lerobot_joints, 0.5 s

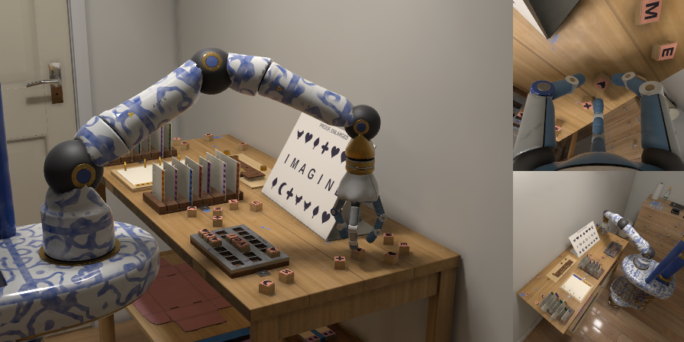R joints -5 56 -43 71 37 67 35, 606 -178 47, -1 0 -100, 28 -96 0, 46, tips 0 -31 147, 27 15 147, -27 15 147. Torso joints 533. Base. Camera -287 -1390 679, 45 84 -31, 88 -47 0
{"j1.pos": -4.7, "j2.pos": 56.2, "j3.pos": -42.7, "j4.pos": 70.7, "j5.pos": 37.4, "j6.pos": 67.4, "j7.pos": 34.8, "grip.pos": 32, "thumb_x.pos": 0.0, "thumb_y.pos": -31.1, "thumb_z.pos": 146.7, "index_x.pos": 26.6, "index_y.pos": 15.4, "index_z.pos": 147.0, "middle_x.pos": -26.6, "middle_y.pos": 15.3, "middle_z.pos": 146.9, "t1.pos": 533.3, "forward.pos": 0.0, "left.pos": 0.0, "turn_left.pos": 0.0}

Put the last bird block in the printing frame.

{"j1.pos": -3.6, "j2.pos": 57.9, "j3.pos": -41.7, "j4.pos": 70.5, "j5.pos": 38.0, "j6.pos": 65.3, "j7.pos": 33.6, "grip.pos": 23, "thumb_x.pos": 0.0, "thumb_y.pos": -24.6, "thumb_z.pos": 145.3, "index_x.pos": 18.7, "index_y.pos": 10.4, "index_z.pos": 144.9, "middle_x.pos": -18.3, "middle_y.pos": 10.5, "middle_z.pos": 144.8, "t1.pos": 533.3, "forward.pos": 0.0, "left.pos": 0.0, "turn_left.pos": 0.0}
